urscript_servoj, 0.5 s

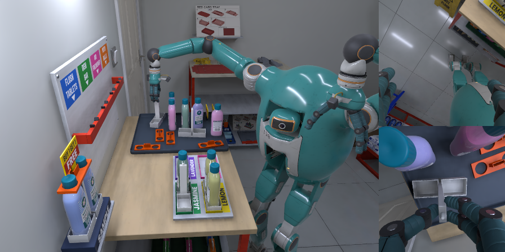R joints 71 112 -73 81 113 -80 -57, 349 -637 146, 2 2 -100, 73 68 3, 5, tips 0 -11 144, 12 11 146, -12 11 146. L joints 14 134 31 123 -37 88 -42, 270 255 316, 0 0 -100, 0 -100 0, 126, tips 0 75 145, 12 -74 147, -12 -74 147. Torso joints 469. Base. Camera 956 521 676, -51 -72 -47, -81 58 0
servoj([1.2461, 1.9571, -1.2759, 1.4157, 1.9691, -1.4015, -0.9960]) # right
rq_move(245) # right
set_thumb([0.000, -0.011, 0.144]) # right
set_index([0.012, 0.011, 0.146]) # right
set_middle([-0.012, 0.011, 0.146]) # right
servoj([0.2388, 2.3321, 0.5484, 2.1435, -0.6545, 1.5343, -0.7293]) # left
rq_move(0) # left
set_thumb([0.000, 0.075, 0.145]) # left
set_index([0.012, -0.074, 0.147]) # left
set_middle([-0.012, -0.074, 0.147]) # left
set_torso([0.469])
set_base([0.000, 0.000, 0.0000])

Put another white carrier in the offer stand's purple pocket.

servoj([1.3155, 1.9349, -1.1704, 1.3740, 1.9233, -1.5670, -0.9644]) # right
rq_move(255) # right
set_thumb([0.000, 0.002, 0.138]) # right
set_index([0.012, 0.002, 0.141]) # right
set_middle([-0.012, 0.001, 0.142]) # right
servoj([0.2375, 2.3327, 0.5482, 2.1428, -0.6547, 1.5337, -0.7302]) # left
set_base([0.000, 0.000, -0.0001])
